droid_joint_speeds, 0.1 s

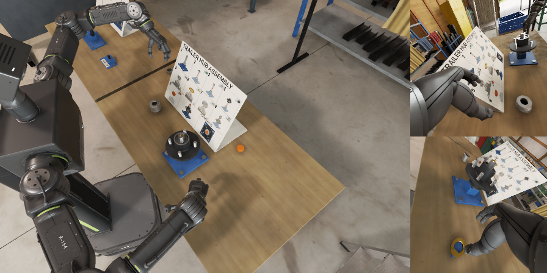R joints 82 76 -89 106 112 -55 -46, 464 -282 90, 0 0 -100, 39 92 0, 58, tips 12 4 104, 20 75 105, 5 75 105, -8 34 55, -18 33 50. L joints 112 80 -103 97 124 -68 -15, 471 337 221, -19 -28 -94, -82 58 -1, 60, tips 13 -3 105, 20 -76 106, 5 -76 105, -8 -34 56, -18 -33 50. Torso joints 656. Base. Camera 444 -574 936, 13 52 -84, 96 -29 -3

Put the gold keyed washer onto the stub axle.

[-0.18, -0.06, -0.07, -0.21, 0.17, 0.02, -0.60, 0.27, 0.000, 0.000, 0.000, 0.000, 0.000, 0.000, 0.000, 0.000, 0.000, 0.000, 0.000, 0.000, 0.000, 0.000, 0.000, 0.00, 0.00, 0.00, 0.00, 0.00, 0.00, 0.00, 0.25, 0.000, 0.000, 0.000, 0.000, 0.000, 0.000, 0.000, 0.000, 0.000, 0.000, 0.000, 0.000, 0.000, 0.000, 0.000, 0.000, 0.000, 0.000, 0.00]
